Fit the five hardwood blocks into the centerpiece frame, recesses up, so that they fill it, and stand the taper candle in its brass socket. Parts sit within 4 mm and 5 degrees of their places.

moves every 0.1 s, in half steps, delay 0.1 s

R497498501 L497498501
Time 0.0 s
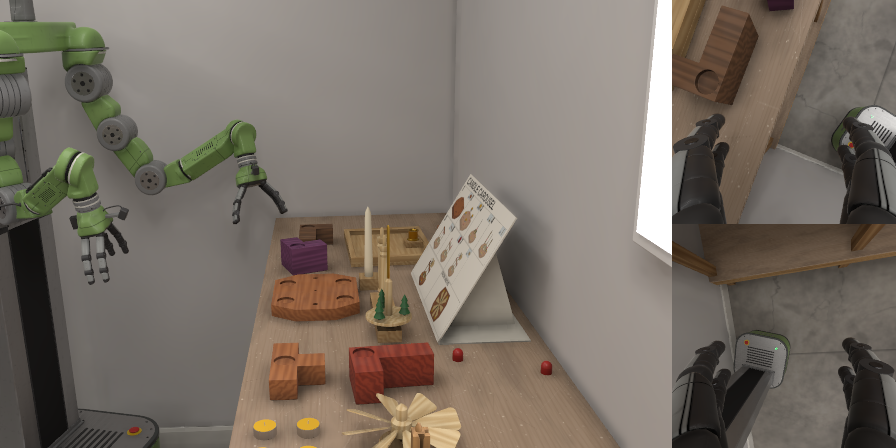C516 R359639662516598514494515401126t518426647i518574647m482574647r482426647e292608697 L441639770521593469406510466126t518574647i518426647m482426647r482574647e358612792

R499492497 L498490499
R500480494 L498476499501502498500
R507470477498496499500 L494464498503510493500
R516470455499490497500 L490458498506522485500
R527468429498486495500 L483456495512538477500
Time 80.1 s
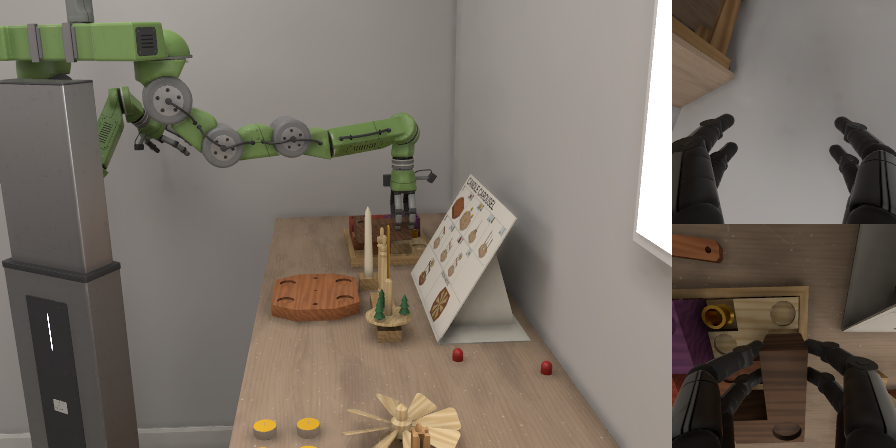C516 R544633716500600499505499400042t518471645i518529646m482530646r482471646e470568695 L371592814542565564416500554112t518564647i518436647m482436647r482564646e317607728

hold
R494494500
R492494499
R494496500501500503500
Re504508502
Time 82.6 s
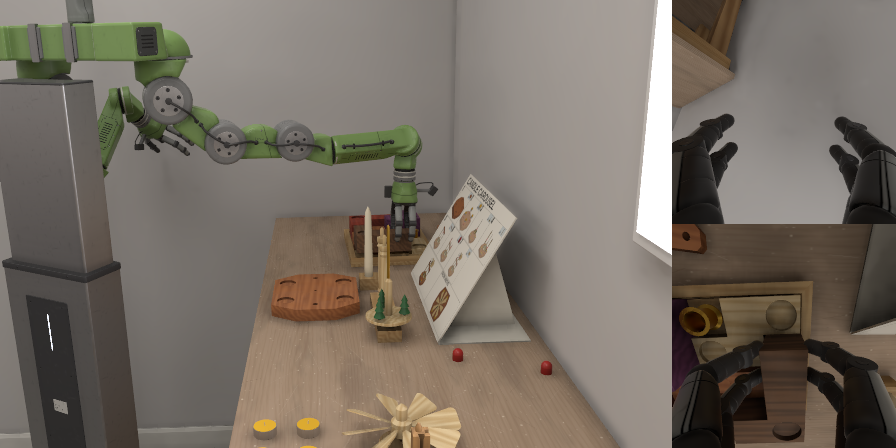C516 R544641715497600499504499400042t518471645i518529646m482530646r482471646e472571695 L371592814542565564416500554112t518564647i518436647m482436647r482564646e317607728

R497504501
R496504500
R494506498
R494506498
R494506498
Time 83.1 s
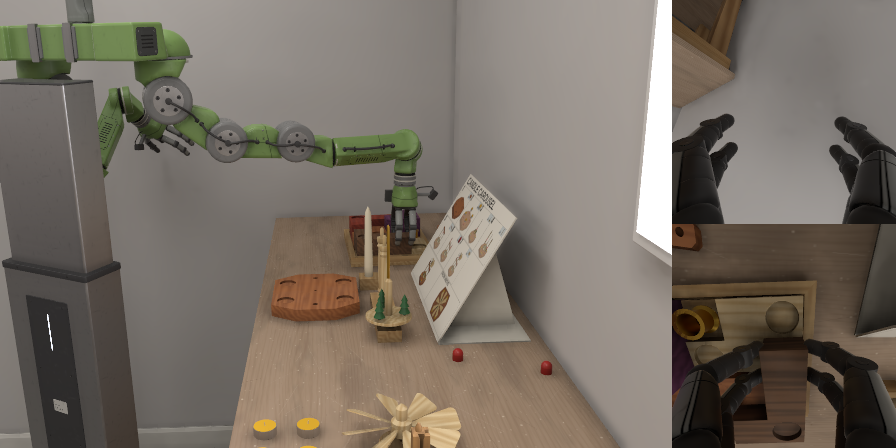C516 R544644715497600499504499400042t518471645i518529646m482530646r482471646e472571695 L371592814542565564416500554112t518564647i518436647m482436647r482564646e317607728

R494506498
R494506498
R494504498
R494500498
hold
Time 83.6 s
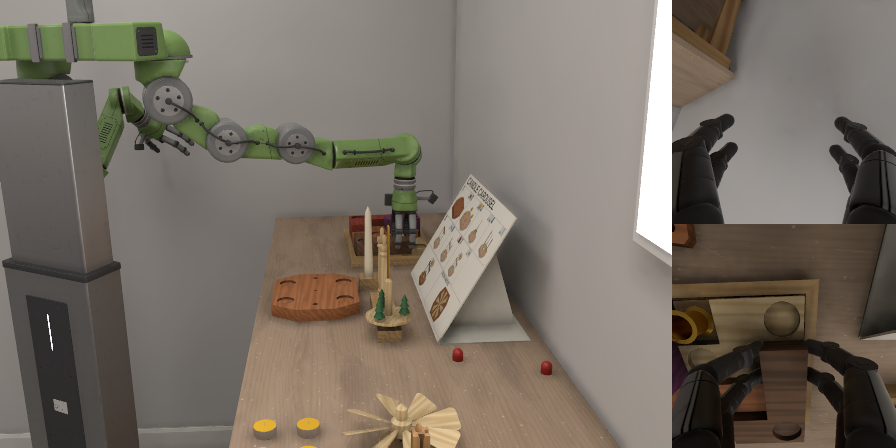C516 R544646715497600499504500400042t518471645i518529646m482530646r482471646e472573695 L371592814542565564416500554112t518564647i518436647m482436647r482564646e317607728

hold
Rt500518495i500473491m500472490r500528490
Rt500506499i500490498m500490498r500510498
Rt500499500i500500501m500501500r500499500
Rt500499500i500501500m500501500r500499500
Rt500498500i500501500m500501500r500499500
R496496500500500500500t500498500i500501500m500502500r500498500
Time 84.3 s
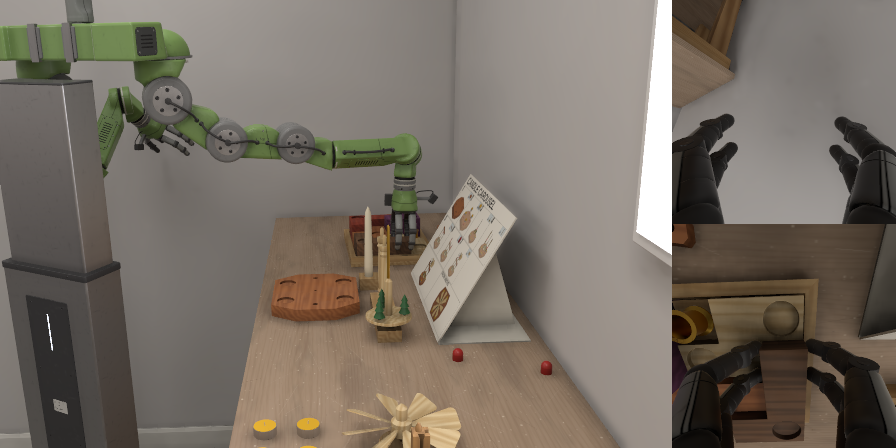C516 R544646715497600500504500400047t519469645i518532646m482532646r482469646e472572695 L371592814542565564416500554112t518564647i518436647m482436647r482564646e317607728

R496486500t500494500i500506500m500506500r500493500
R496474498t500491501i500508500m500507500r500491500
R496460498t500495501i500506500r500494500
R496450498
R496448498m500501500
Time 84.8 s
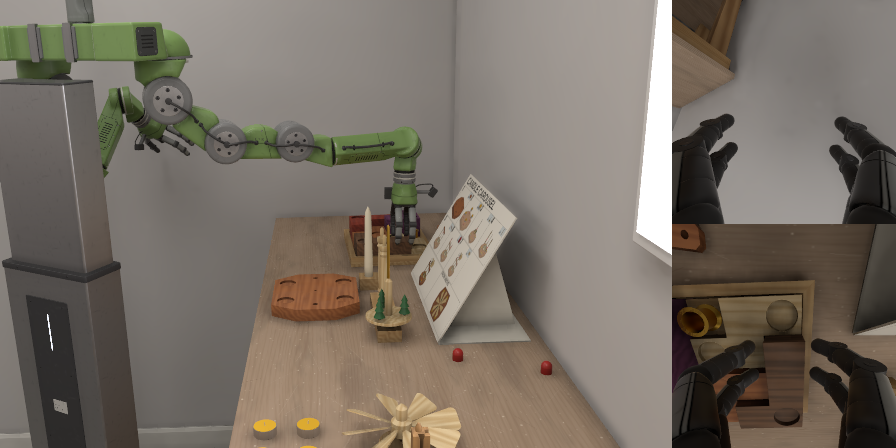C516 R544640715497600500504500400062t519461646i518539646m482539646r482461646e472571695 L371592814541565564416500554112t518564647i518436647m482436647r482564646e317607728

R496456498
R496474498
hold
hold
hold
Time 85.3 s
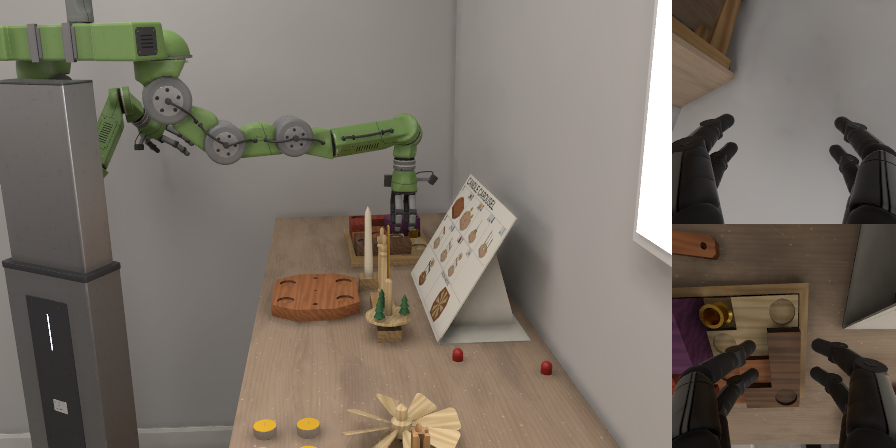C516 R544633715497600500504500400062t519461646i518539646m482539646r482461646e471568695 L371592814542565564416500554112t518564647i518436647m482436647r482564646e317607728

R493482495
R487462488
R473444470500502500500
R459432453
R445422439500502496500
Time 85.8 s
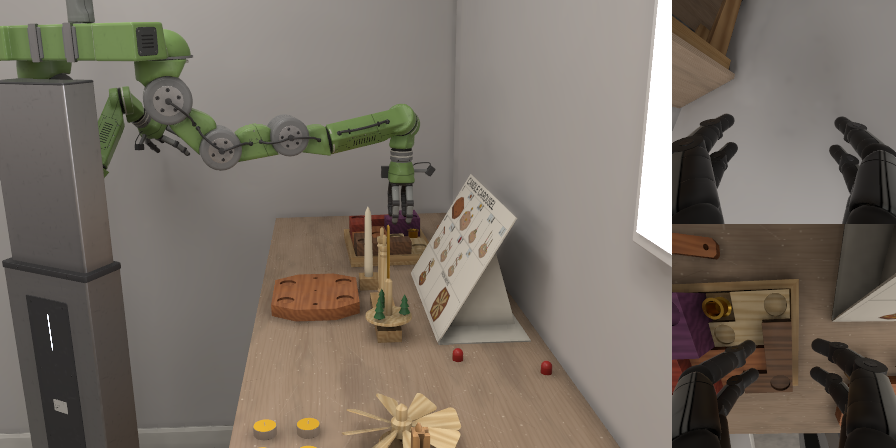C516 R540623710497600500503500400062t519461646i518539646m482539646r482461646e466567691 L371592814541565564416500554112t518564647i518436647m482436647r482564646e317607728

R438418429499504491500
R434422428498504480500
R435426430497504471500
R435432432497504464500
R436436435496504462500
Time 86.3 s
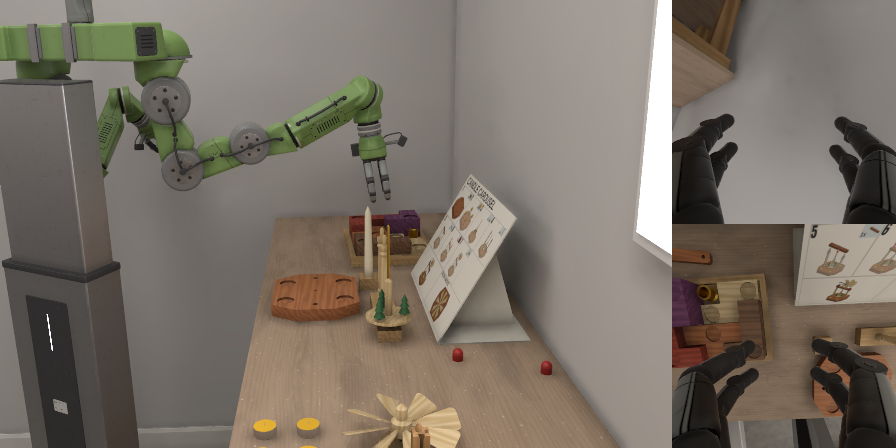C516 R524602691522598499499499400062t519461646i518539646m482539646r482461646e440572681 L371592814541565564416500554112t518564647i518436647m482436647r482564646e317607728

R434446434497506460500
R434462434499504461500
R432476433499504461500
R439510438498504462500
R445548445497504464500
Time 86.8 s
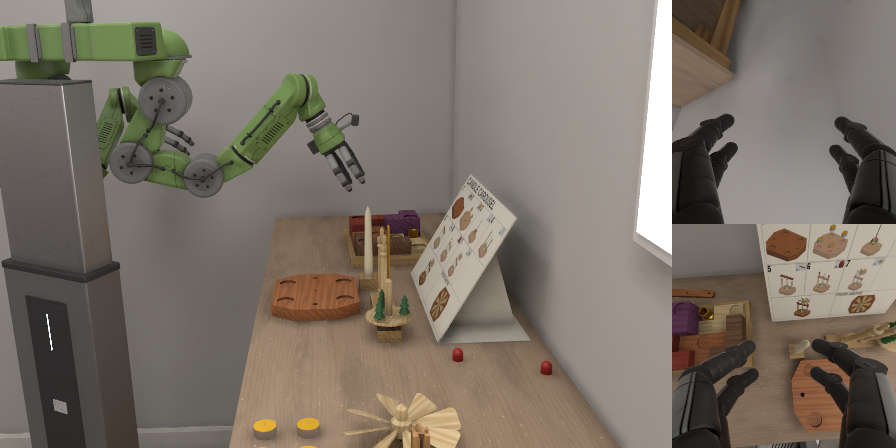C516 R509593676554584497495499400062t519461646i518539646m482539646r482461646e419588676 L371592814541565564416500554112t518564647i518436647m482436647r482564646e317607729

R455572458499502465500
R469588475499502470500
R484588487498502478500
R493570495499502487500
R496546498
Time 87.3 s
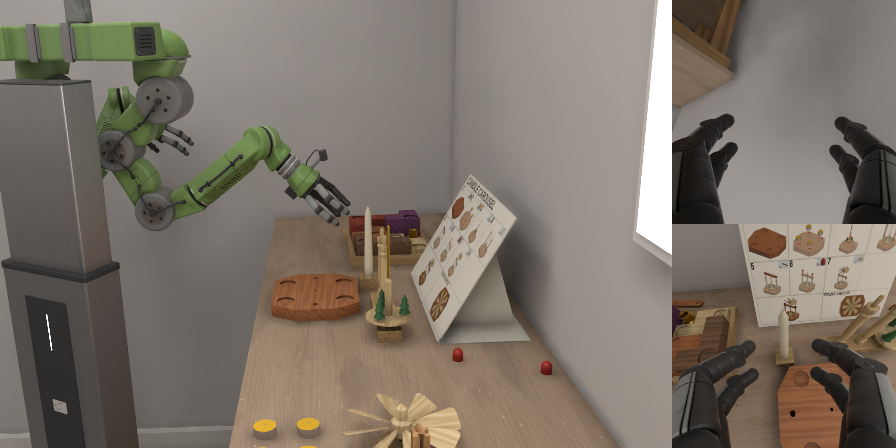C516 R501613668574567495494500400062t519461646i518539646m482539646r482461646e390608676 L371592814542565564416500554112t518564647i518436647m482436647r482564646e317607729

R498530499
R499516497
hold
R498500499
hold
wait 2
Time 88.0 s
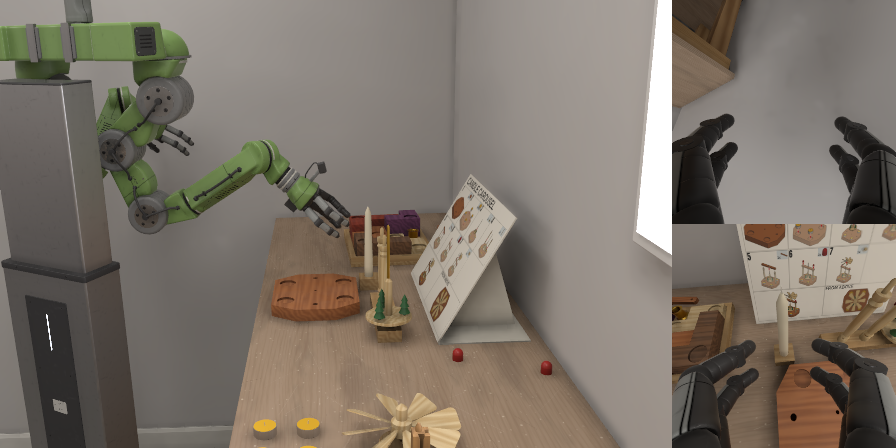C516 R501618668575566495493500400062t519461646i518539646m482539646r482461646e385610676 L371592814542565564416500554112t518564647i518436647m482436647r482564646e317607728

hold
R503500499
hold
R501500498
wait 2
R509510499t500502500i500498500m500498500r500502500
R522520498t500505500i500495500m500495500r500505500
